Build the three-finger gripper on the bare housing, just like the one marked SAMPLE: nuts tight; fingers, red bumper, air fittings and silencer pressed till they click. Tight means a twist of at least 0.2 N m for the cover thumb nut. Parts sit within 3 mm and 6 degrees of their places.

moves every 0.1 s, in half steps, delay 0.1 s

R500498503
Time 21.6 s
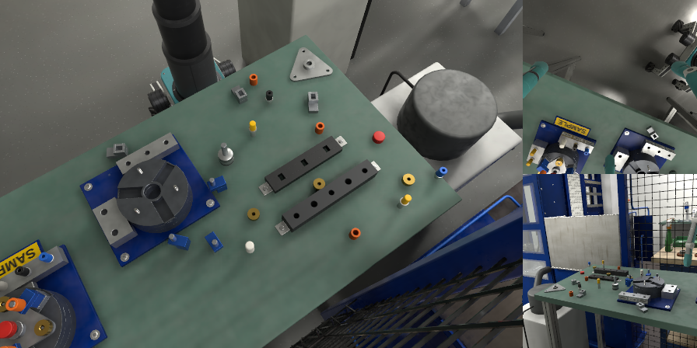C566 R347617342500600500588500548175t500404700i583548700m417548700e302545423

R506498502t500506500i495497500m505497500
R512498502t500512500i490494500m510494500
R513498503t500512500i490494500m510494500
Rt500511500i491495500m509495500
R506498502t500511500i490495500m510495500
Rt500511500i491495500m509495500
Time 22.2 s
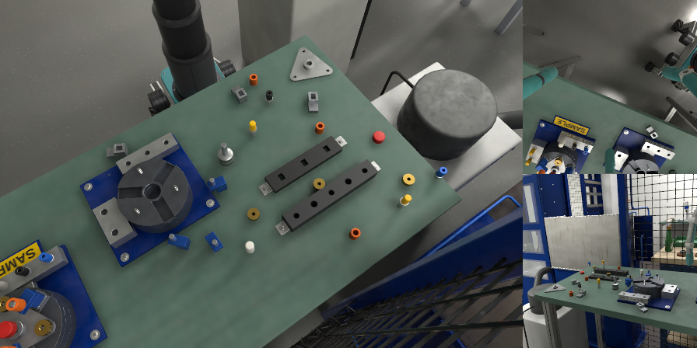C566 R348617342500600500588500547151t500418700i571541700m429541700e302545422

Rt500511500i491495500m509495500
Rt500511500i491494500m509494500
Rt500511500i491494500m509494500
Rt500511500i490494500m510494500
R502496504t500511500i490495500m510495500
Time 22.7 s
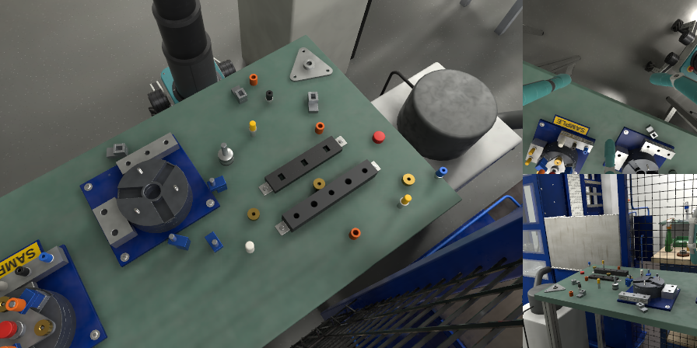C566 R349617342500600500588500548115t500437700i556532700m444532700e302545422

R503494505t500511500i490495500m510495500
Rt500512500i490494500m510494500
Rt500512500i490494500m510494500
Rt500512500i490494500m510494500
Rt500512500i489494500m511494500
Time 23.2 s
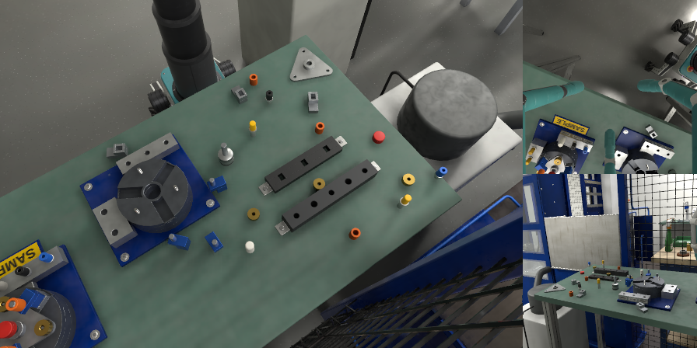C566 R349617342500600500588500548078t500456700i540523700m460523700e302545422

Rt500512500i489494500m511494500
Rt500513500i489494500m511494500
Rt500512500i489494500m511494500
Rt500506500i490494500m510494500
R502498501t500504500i495497500m505497500
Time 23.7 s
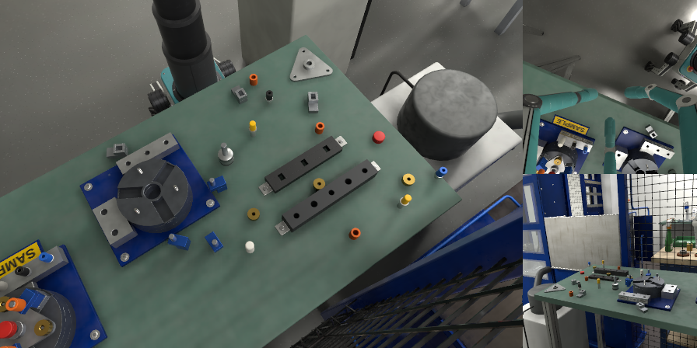C566 R349617342500600500588500548038t500477700i523514700m477514700e302545422

R505500497497502500500t500505499i496497499m504497499
R512506489496504499500t500501500i499499500m501499500
R521512478493506496500
R530518465488508495500
R539524454485512493500
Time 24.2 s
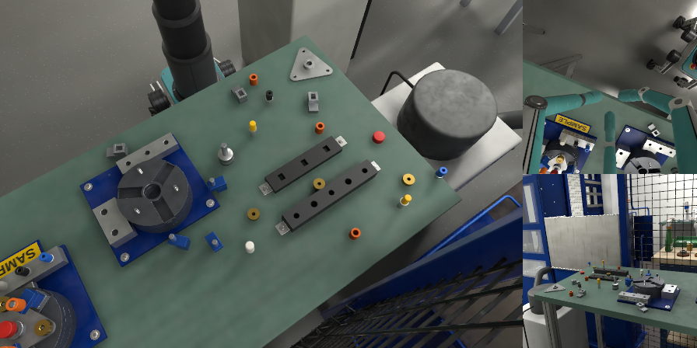C566 R350618340501600498589500546026t500481700i517510700m483510700e303546421

R551530444479514490500
R563534435478516486500
R575538427475518484500
R589538421473518479500e514524456
R603540417471518475500e515528455
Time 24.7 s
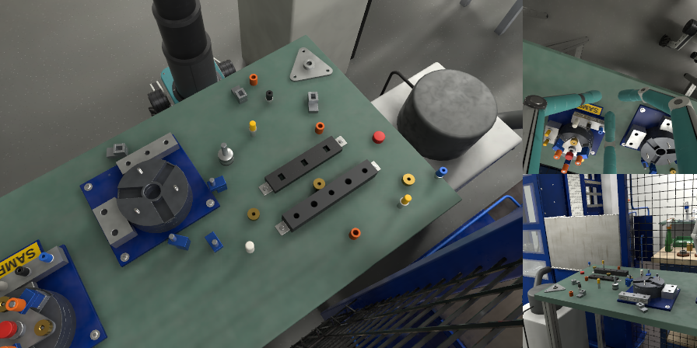C566 R361624328507599486593499537026t500480700i517510700m483510700e304548415

R618538417469518468500
R636538421470516464500
R653536431471514457500
R671532441473510451500
R685524453476506445500
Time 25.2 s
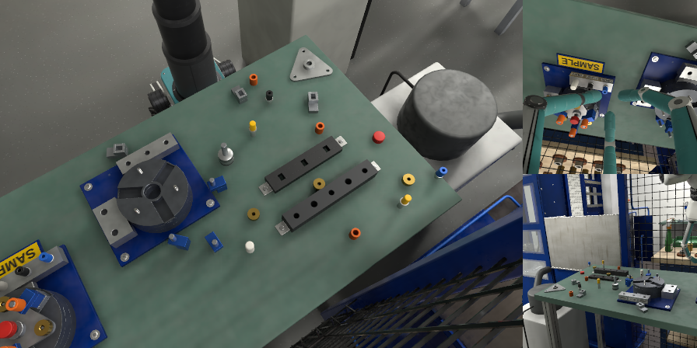C566 R385632310524591466595485527026t500480700i517510700m483510700e309553404

R693514465478500439500
R701498474480492438500
R707474480474480438500e545536436
R715438486466466442500e554534431
R721394500455450448500e557524430
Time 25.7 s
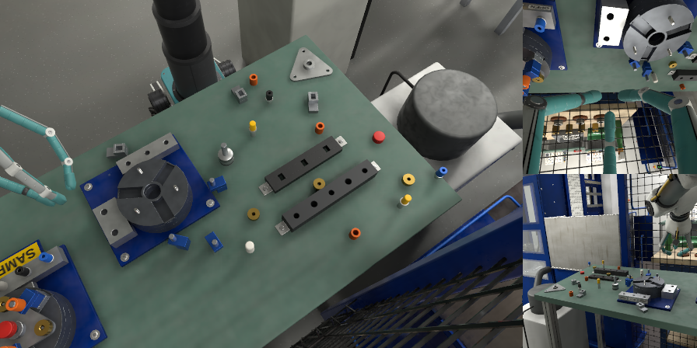C566 R425633301556570455583454532026t500480700i517510700m483510700e317560391

R722360524444438455500e563520430
R717338554439428461500
R707340590436420467500
R691356624441414473500e573512436
R672384650443412480500e580514437
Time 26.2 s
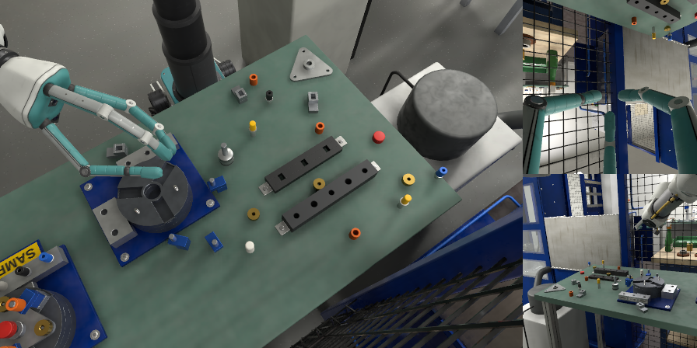C566 R470606307589533467545453576026t500480700i517510700m483510700e330564377

R645422669448410493500e583510440
R618460679449410504500e586504442
R588500678452412517500e584500448
R561534665454416526500e587494451
R537562645454420535500e590490453
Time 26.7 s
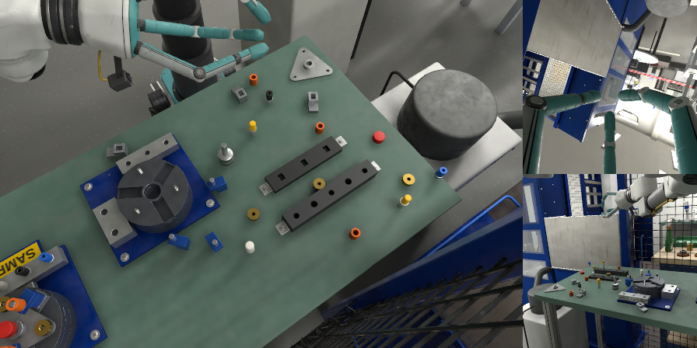C566 R499590342596525515489484598026t500480700i517510700m483510700e347565365

R515584618455428543500e589484458
R494598587454436550500e587486463
R479604556455446556500e583478468
R469602524453454558500e582480472
R463596497455464559500e579476475
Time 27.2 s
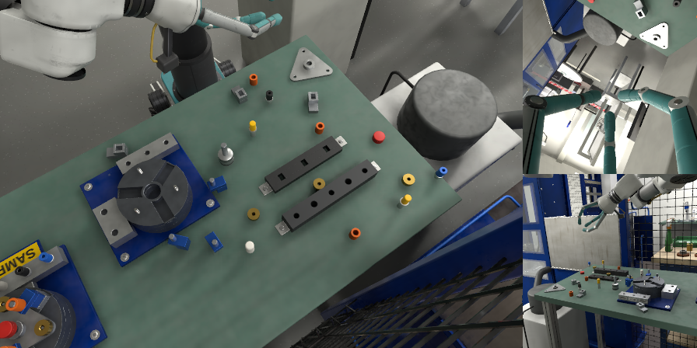C566 R501608367569558544445503583026t500480700i517510700m483510700e364562357

R460584476453472558500e575480480
R456572459455478556500e570474483
R458556448456484552500e567478486
R460544439458490549500e559478490
R464530438459494544500e553480493
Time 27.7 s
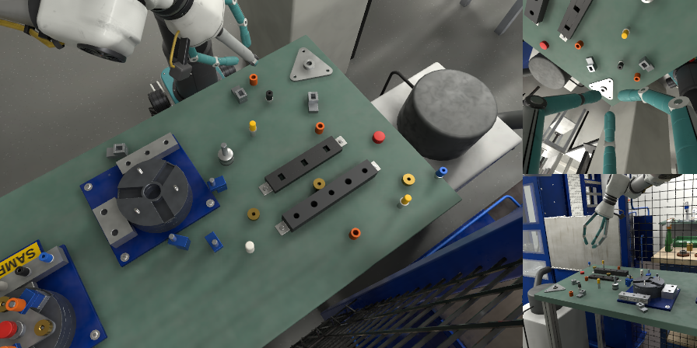C566 R490628361533589531428502569026t500480700i517510700m483510700e379557353

R468520439463496540500e549480492
R472510444467500532500e541484495
R476504451471500528500e534488495
R481498460476502522500e525490498
R486498470483502517500e520494498
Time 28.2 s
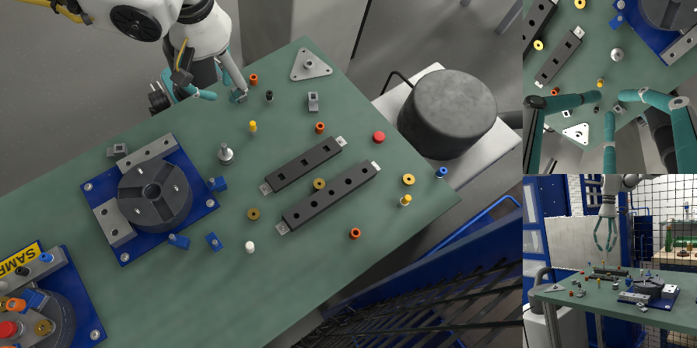C566 R482633347508599509426500567026t500480700i517510700m483510700e388554352

R492498482488502511500
R495496490
hold
hold
R500498503499500502500
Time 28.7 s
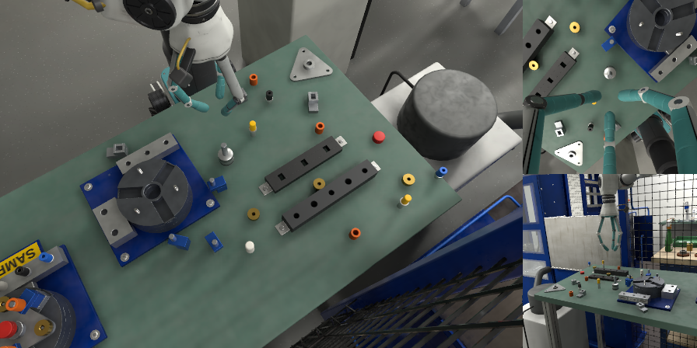C566 R479633342501600500427500568026t500480700i517510700m483510700e391553352

hold
hold
R503494503
R502496501
R502522501
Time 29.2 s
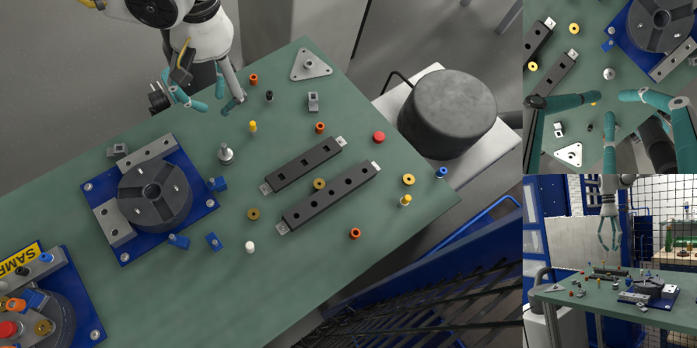C566 R479633342500600500427500568026t500480700i517510700m483510700e392552352

R500558500500498500500
R500596500
R500616500
R500616500500498500500
R502606501
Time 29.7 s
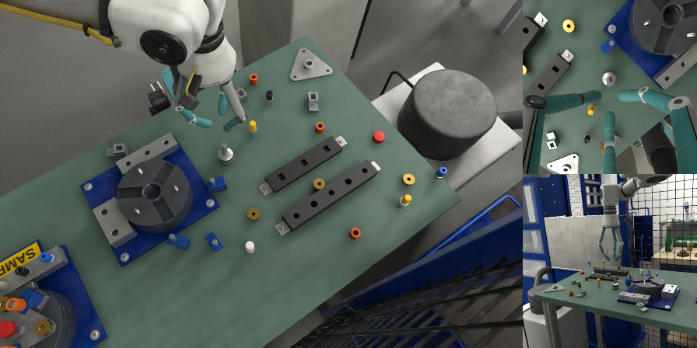C566 R479648341500600500426499567026t500480700i517510700m483510700e393558352

R502586501498498499500
R502568501498498499500
R500544500
R500522503
hold
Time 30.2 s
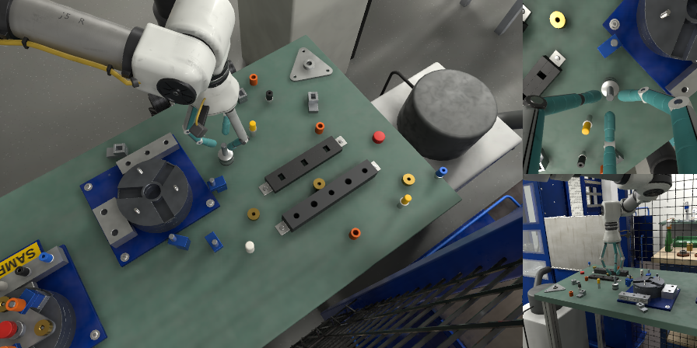C566 R480663341500600500425500567026t500480700i517510700m483510700e394567352

hold
hold
R499514502
R499528502
R499540502
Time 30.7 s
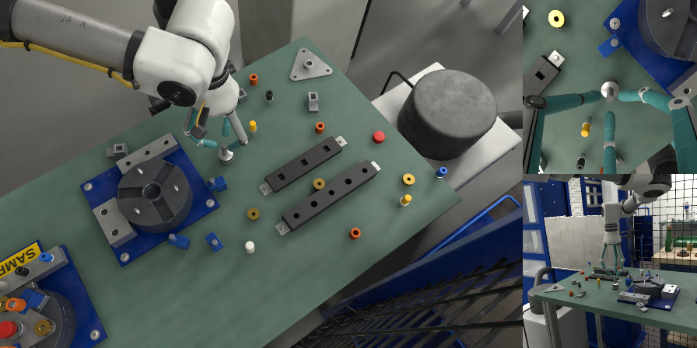C566 R479665341500600500425500566026t500480700i517510700m483510700e394568353

R500536500
R502526501
hold
hold
Rt500504500i497498500m503498500
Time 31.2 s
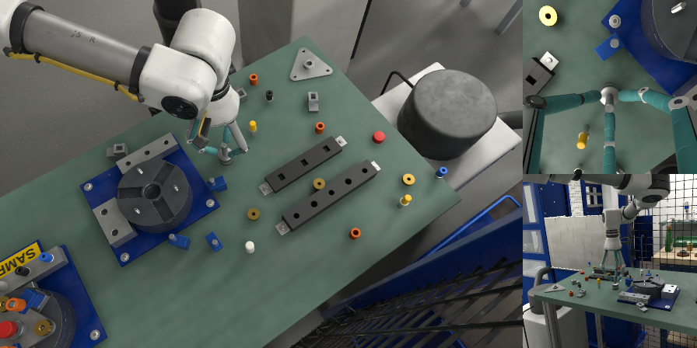C566 R479671341500600500425500566026t500480700i517510700m483510700e395571353

Rt500506500i495497500m505497500
Rt500506500i495497500m505497500
Rt500506500i495497500m505497500
Rt500503499i496498499m504498499
Rt500507497i491495496m509495496
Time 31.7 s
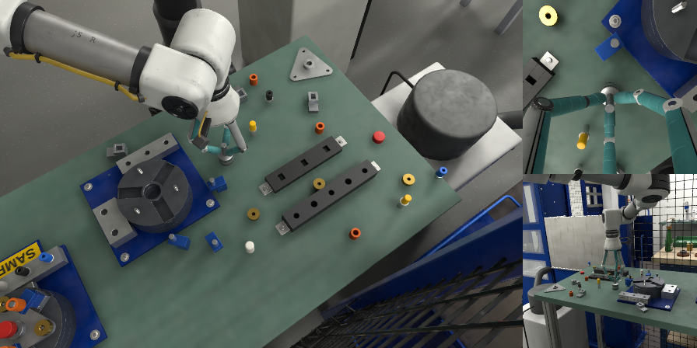C566 R479671341500600500425500566011t500489700i511506700m489506700e395571353

Rt500510496i488493495m513493495
Rt500508498i491495497m510494497
Ri491495497m509494497
Rm510494496
Ri490495496
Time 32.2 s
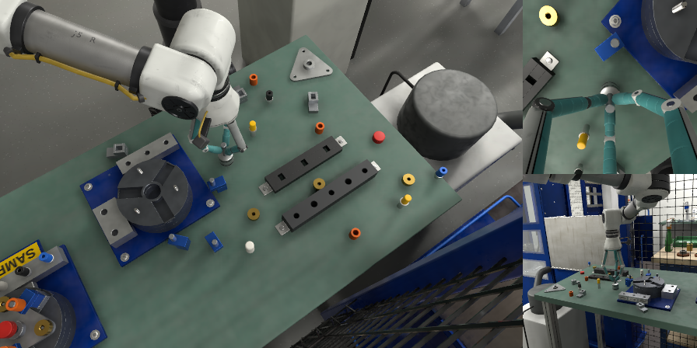C566 R479671341500600500425500566007t500490699i509505699m491505699e395571353

hold
hold
R499478502t500508497i489494496m511493495
R494460498
R479440487
R461432477m512493495
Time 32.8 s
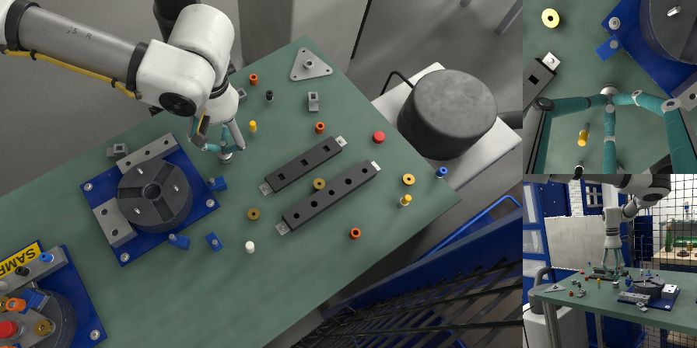C566 R479668340500600500425500566007t500491699i509505699m491505699e395570353

R439430461500498500500t500509497i487493495m513492495
R422430449m513491494e426460503
R412432440
R407432436
R406436438
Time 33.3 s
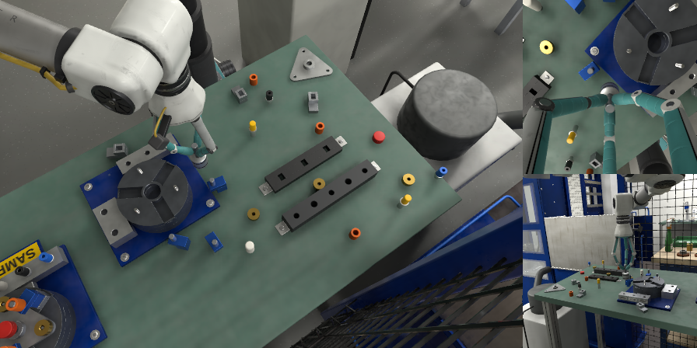C566 R466654331501600500425501566007t500491699i508505699m491505699e383563353

R407438439
R415452443500498503500
R424470448
R445496463
R466518479
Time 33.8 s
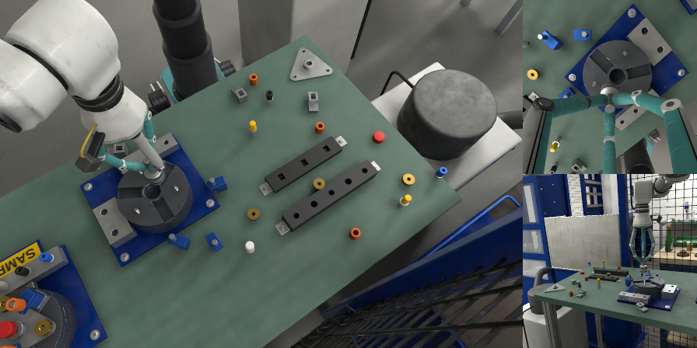C566 R448645318500600500424500565007t500491699i508505699m491505699e369558355

R485522493
hold
hold
hold
hold
R500510506
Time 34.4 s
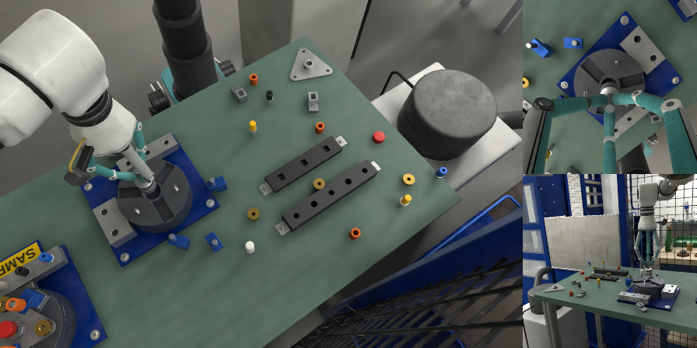C566 R445648316499600500424499565007t500491699i508505699m491505699e368559356

R500522506
R500530506
R500530503
R500526503498500499500
R500520503
